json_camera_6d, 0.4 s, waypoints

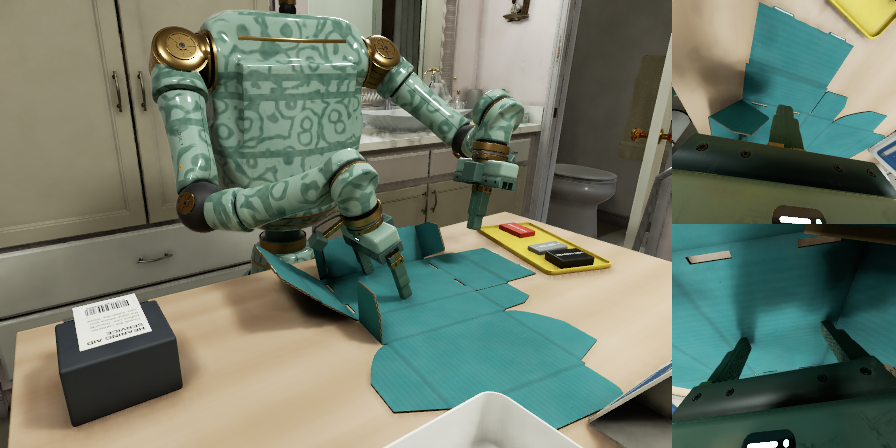R 88 98 798, 33 81 49, -52 -28 81, 99. L 267 -1 861, -17 98 12, 52 19 -83, 0. Base. Camera 372, 0 -94 -33
{"right": {"position": [0.088, 0.098, 0.798], "rotation": [-0.792, 0.517, -0.326, -0.516, -0.279, 0.810], "gripper": 0.099}, "left": {"position": [0.267, -0.001, 0.861], "rotation": [0.838, 0.080, 0.539, 0.518, 0.193, -0.833], "gripper": 0.000}, "base": [0.000, 0.000, 0.000]}

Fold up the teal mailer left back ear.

{"right": {"position": [0.089, 0.105, 0.800], "rotation": [-0.796, 0.512, -0.323, -0.511, -0.282, 0.812], "gripper": 0.099}, "left": {"position": [0.317, 0.033, 0.832], "rotation": [0.516, -0.095, 0.851, 0.854, 0.142, -0.501], "gripper": 0.000}, "base": [0.000, 0.000, -0.001]}
